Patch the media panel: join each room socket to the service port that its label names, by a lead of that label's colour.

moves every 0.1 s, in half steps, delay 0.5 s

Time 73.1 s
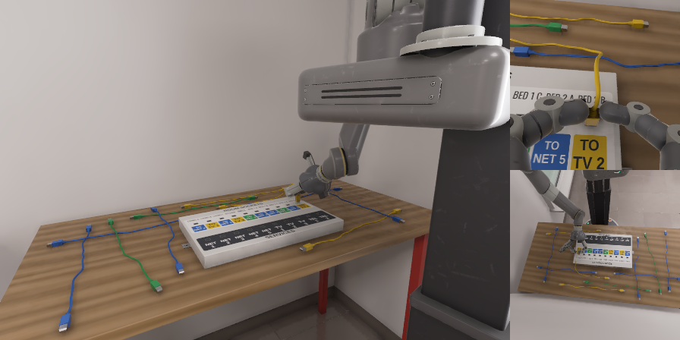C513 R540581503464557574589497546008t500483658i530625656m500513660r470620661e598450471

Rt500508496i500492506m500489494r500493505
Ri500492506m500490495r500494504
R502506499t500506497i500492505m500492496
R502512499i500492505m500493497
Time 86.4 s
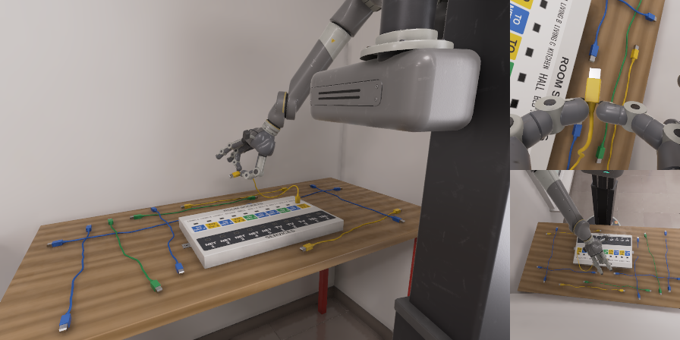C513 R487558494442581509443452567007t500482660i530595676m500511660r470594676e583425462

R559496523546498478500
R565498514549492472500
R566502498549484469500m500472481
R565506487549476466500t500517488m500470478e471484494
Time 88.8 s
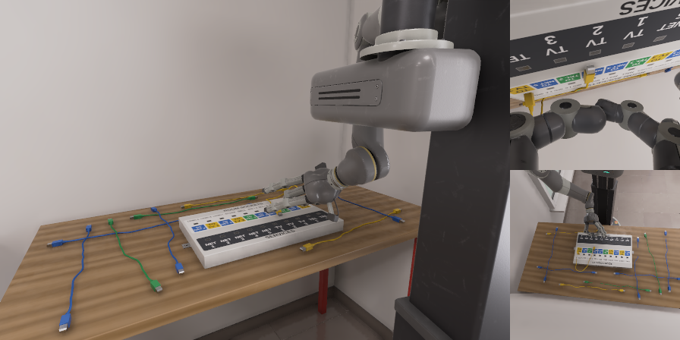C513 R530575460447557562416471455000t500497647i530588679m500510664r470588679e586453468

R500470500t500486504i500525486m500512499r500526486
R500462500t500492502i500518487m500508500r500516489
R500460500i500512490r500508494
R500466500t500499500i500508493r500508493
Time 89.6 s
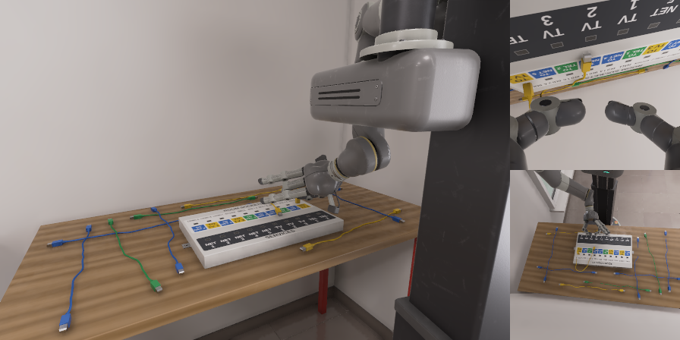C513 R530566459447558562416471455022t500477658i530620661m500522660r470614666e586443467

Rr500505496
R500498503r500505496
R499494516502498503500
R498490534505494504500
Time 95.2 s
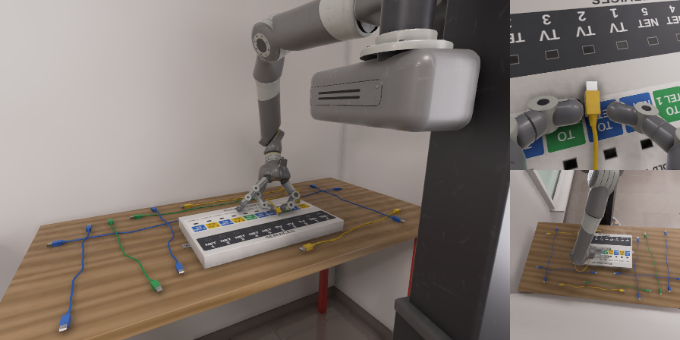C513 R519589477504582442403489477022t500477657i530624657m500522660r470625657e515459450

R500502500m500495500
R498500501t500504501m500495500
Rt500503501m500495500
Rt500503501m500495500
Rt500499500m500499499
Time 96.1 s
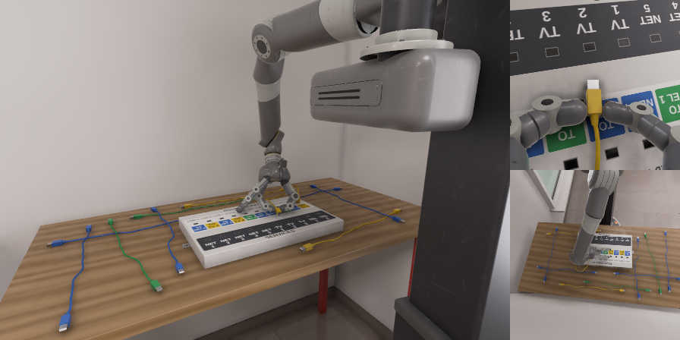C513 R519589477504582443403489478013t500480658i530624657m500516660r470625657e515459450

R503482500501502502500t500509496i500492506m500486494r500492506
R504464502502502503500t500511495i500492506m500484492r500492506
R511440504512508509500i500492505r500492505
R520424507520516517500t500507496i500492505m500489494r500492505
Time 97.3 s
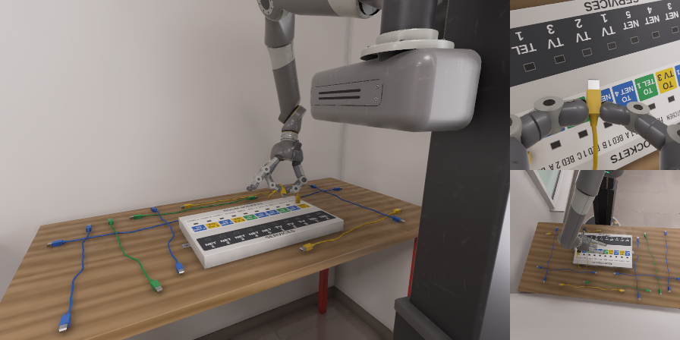C513 R526569479475591466405470491009t500482657i530601674m500514659r470601673e522427448

R517494490524510519500t500509495m500486492r500498501
R513494488524508519500m500487493
R511498484526508518500t500508496m500488494
R510498483527508517500t500509495m500486492
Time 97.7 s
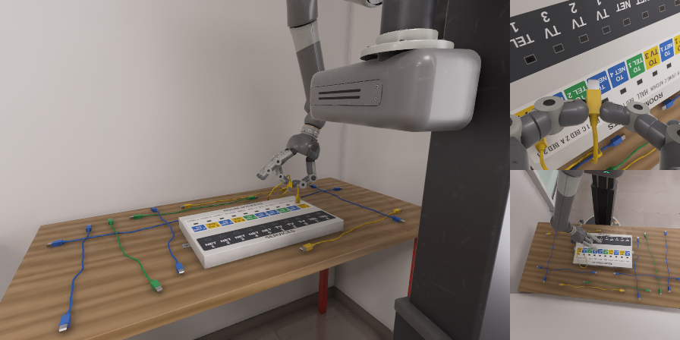C513 R530565479455589487411455494009t500482657i530595676m500514660r470596676e535417450

R509500481531506515500t500511494i500501500m500483490
R506504478534504512500t500510494i500499500m500484491r500499500
R501508472534504509500t500511494i500499500m500483491e526538525
R497508470536504505500t500512493i500499500m500481489r500501500e519548526
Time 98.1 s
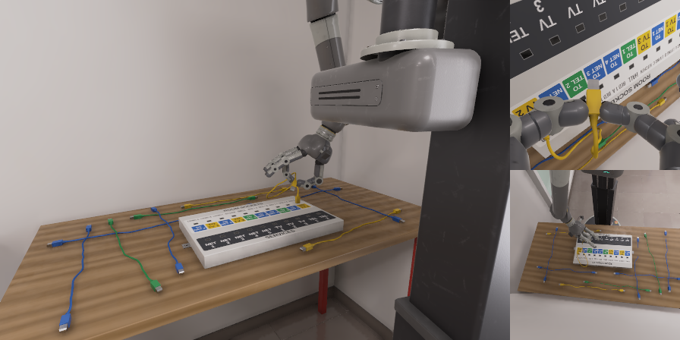C513 R533564477443582507418444491009t500482657i530594677m500514659r470594676e546414453

R495512466540504500500t500514492i500501500m500478487r500501500e519558529
R491516464540502497500t500516491m500476485e518570531
R488522464538500491500t500516490m500475484
R485528466538500487500
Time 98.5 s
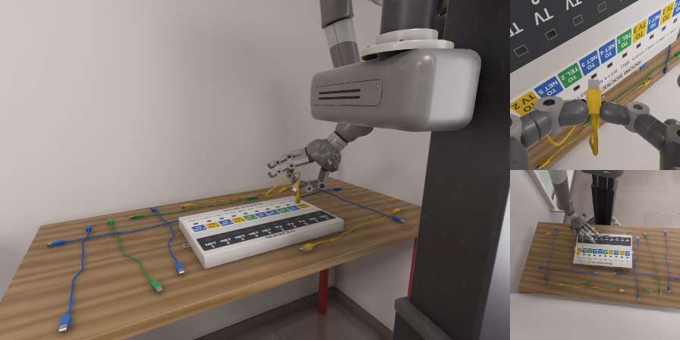C513 R534565472437572528423440480009t500482657i530593677m500514659r470593677e553419458

R485534469534502485500t500516490
R487538475528502484500
R492534486520500487500
R495528494514500492500
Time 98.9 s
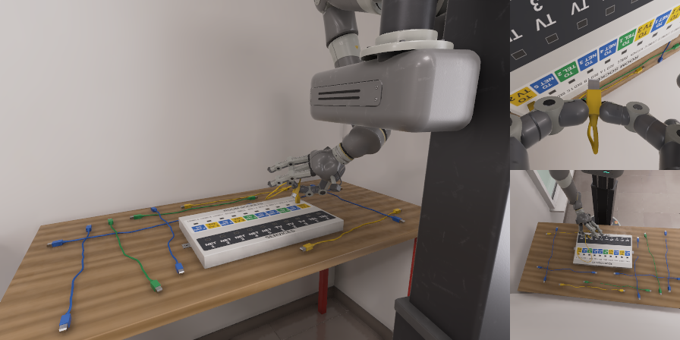C513 R532568465439562549421450464008t500482657i530594677m500514659r470595677e556433464

R498516497t500515491m500477486
R500504500502500499500t500512493i500497501m500481490r500497501
Rt500508495i500495502m500487493r500495502
R500500500t500507496i500497501m500489495r500497501
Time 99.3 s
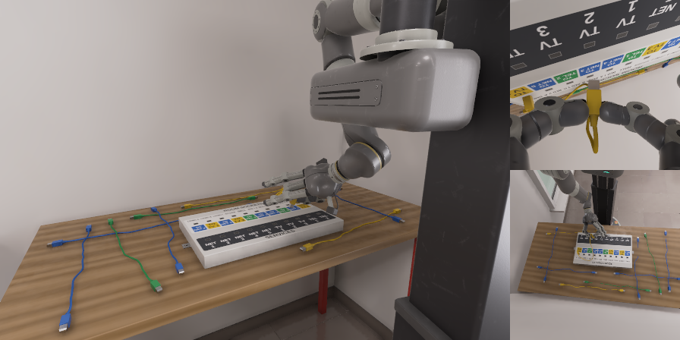C513 R529575460446557562416468456008t500482657i530594677m500514659r470595677e557451467

Ri500509496r500508496
Ri500517491r500517491
Ri500517491r500517491
Ri500516490r500516490
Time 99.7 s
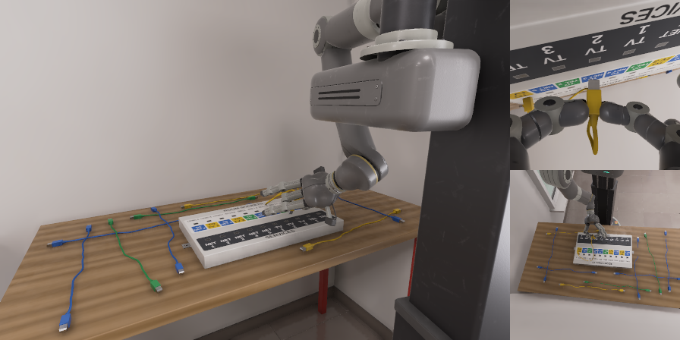C513 R529577460447556563416471455009t500482657i530592677m500514659r470592677e557454468

Ri500516489r500516489
Ri500514489r500514490
Ri500511492r500510492
Ri500507495r500508494
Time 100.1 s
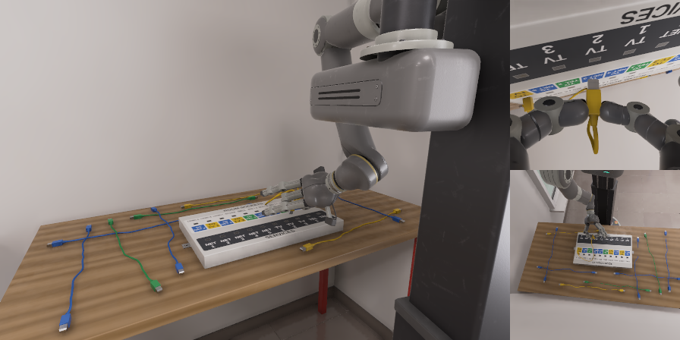C513 R529577460447556563416471455009t500482657i530604671m500514660r470605671e557455468

hold
hold
R492510503498496504500
R484520509498494507500
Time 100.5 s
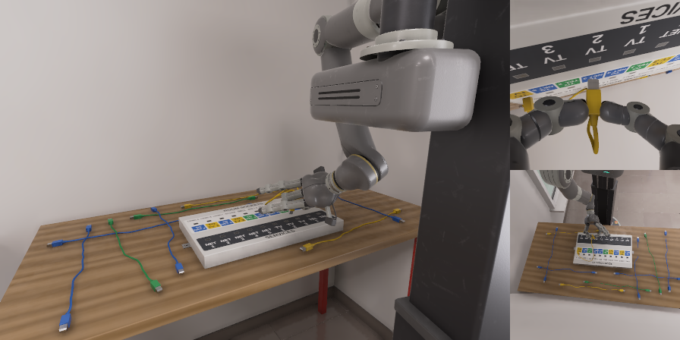C513 R529577460447556563416471455009t500482657i530620661m500514660r470620661e557454468

R488522507499496506500
R493518500
R498512497
R499510498
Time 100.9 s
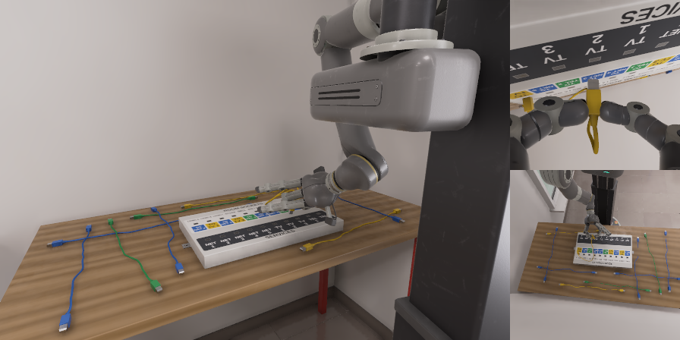C513 R528578460445556562416470454009t500482657i530625657m500514660r470626655e557455468

R501508502
R504506502
R503504500502500496500
R499502498506500491500
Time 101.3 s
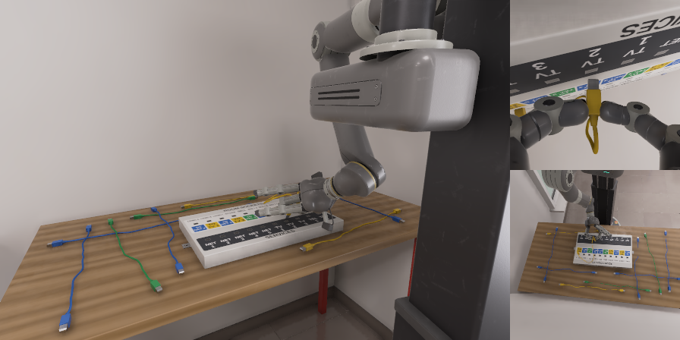C513 R526582461443555561418468453009t500482657i530625657m500514660r470626656e556459468

R495502496510500483500
R494504495515500476500
R492504493517500475500
R494504495516500478500
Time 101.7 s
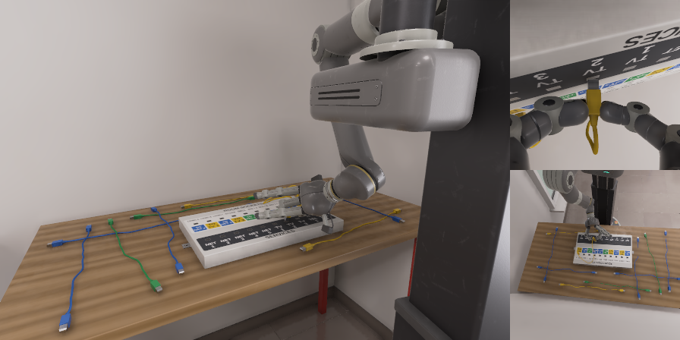C513 R527583461443555561418468453009t500482657i530625657m500514660r470626656e556460468

R496504498510502487500
hold
R500502500500500500500
hold
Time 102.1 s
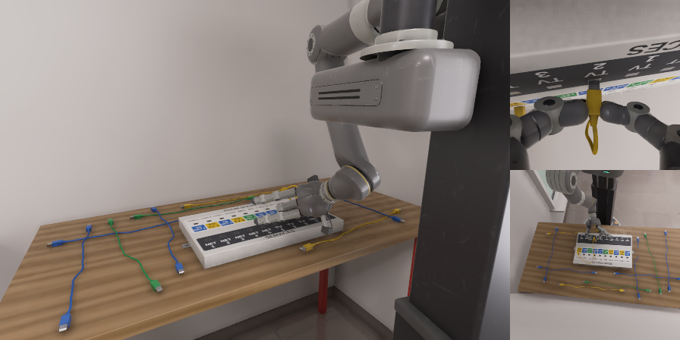C513 R526584460451557566415484450009t500482657i530625657m500514660r470626656e551462467

hold
R500504503
R500506503500500503500
R498508504498500504500
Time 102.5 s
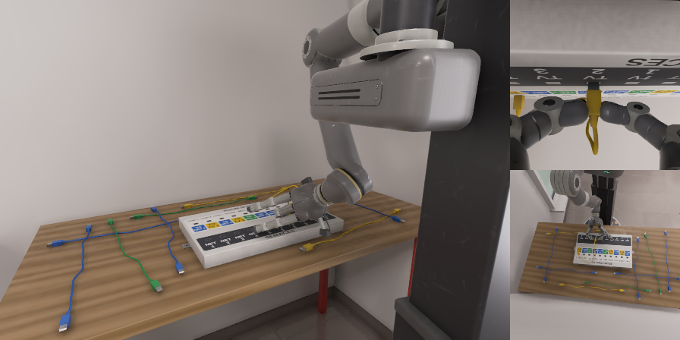C513 R525584460456556570414494450009t500482657i530625657m500514660r470626656e550463467

R499510506496500505500
hold
hold
hold
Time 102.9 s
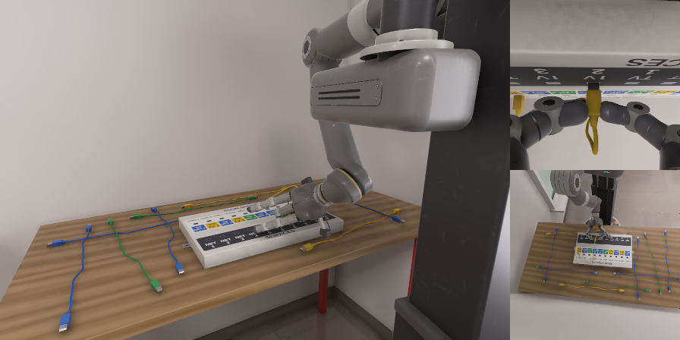C513 R525584460455556569414494450009t500482657i530625657m500514659r470626656e550464467

R500504500t500505497i500501499m500491496
R500500500t500502499m500497499
Rt500499500i500499500m500501500
Rt500498500i500501500m500502500
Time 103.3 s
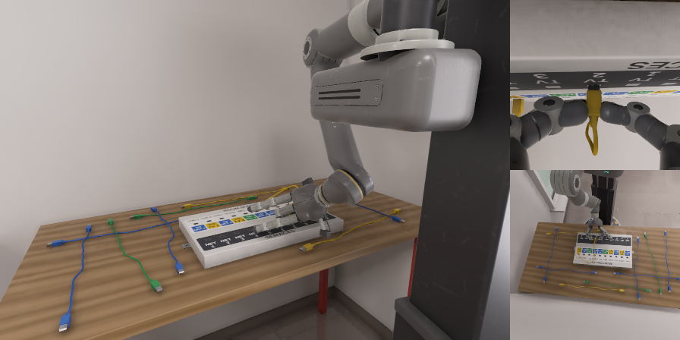C513 R525585460454556569414491450009t500482657i530625657m500514659r470626656e550464467

R500500500t500497500i500501499m500503500
R500498500t500497500
R498490501500504497500
R495482504501506494500t500499500m500502500
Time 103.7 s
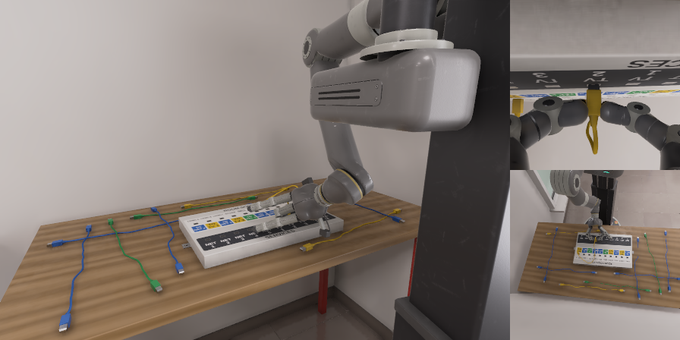C513 R525585460454556569414491450011t500481657i530624658m500515659r470626656e550463467

R494480505502506493500m500502500r500499501
R495480504502506493500t500500501m500502500
R498488501502504496500
Rt500500501
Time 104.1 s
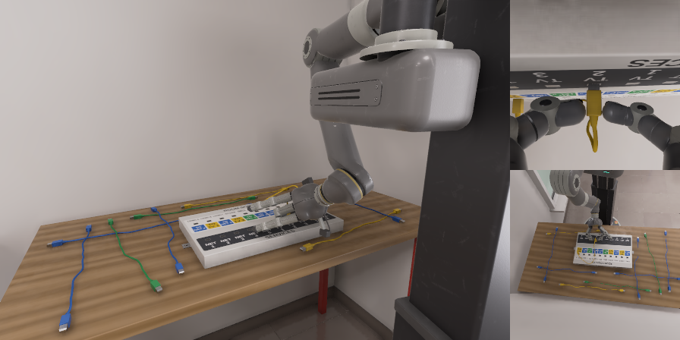C513 R525584460455557569413492451017t500478657i530625657m500518660r470626656e550462467

hold
hold
R500500503t500505500m500496500
R501502504
